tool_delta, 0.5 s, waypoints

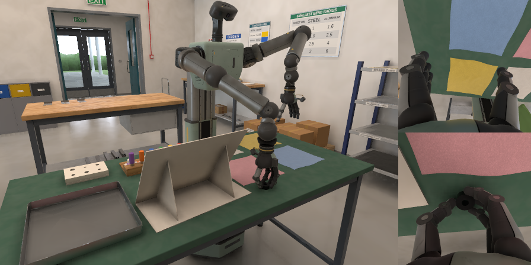R 277 517 927, 4 100 1, 86 -4 51, 34, tips 0 -25 145, 23 8 146, 0 26 146, -23 13 147. L 507 342 1383, 0 100 0, -83 0 -56, 126, tips 0 76 145, 23 -74 147, 0 -74 147, -23 -74 147. Base. Camera 537, 0 30 95, 100 0 0

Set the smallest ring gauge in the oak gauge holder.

R500501473500500500485t500507498i500498499m500496499r500495498 L500500500 B500500500
